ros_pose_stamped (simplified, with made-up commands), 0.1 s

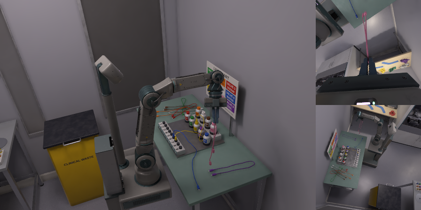R 438 -96 506, -18 -47 -86, 94 -35 0, 3. Base. Camera -50 -1080 1295, 16 83 -53, 97 -24 -9
pose: {position: {x: 0.4379, y: -0.0964, z: 0.5061}, orientation: {x: 0.794, y: 0.550, z: -0.215, w: 0.147}}
gripper: {position: 0.0033}
base: {forward: 0.0000, left: 0.0000, turn_left: 0.000}

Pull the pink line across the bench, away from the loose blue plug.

pose: {position: {x: 0.4378, y: -0.0964, z: 0.5061}, orientation: {x: 0.794, y: 0.550, z: -0.215, w: 0.147}}
gripper: {position: 0.0003}
